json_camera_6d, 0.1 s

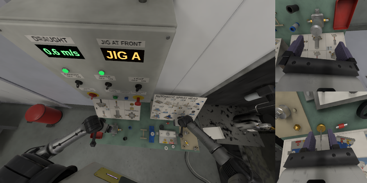R 360 297 838, 0 44 90, -100 -7 3, 38. L -239 252 649, 0 44 90, -95 -28 14, 94. Base. Camera 939, 0 -44 -90
{"right": {"position": [0.360, 0.297, 0.838], "rotation": [-0.074, 0.897, -0.435, -0.997, -0.066, 0.033], "gripper": 0.038}, "left": {"position": [-0.239, 0.252, 0.649], "rotation": [-0.317, 0.854, -0.413, -0.948, -0.285, 0.140], "gripper": 0.094}, "base": [0.000, 0.000, 0.000]}

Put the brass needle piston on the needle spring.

{"right": {"position": [0.361, 0.307, 0.861], "rotation": [-0.074, 0.897, -0.435, -0.997, -0.066, 0.034], "gripper": 0.038}, "left": {"position": [-0.239, 0.252, 0.649], "rotation": [-0.317, 0.854, -0.413, -0.948, -0.284, 0.141], "gripper": 0.094}, "base": [0.000, 0.000, 0.000]}
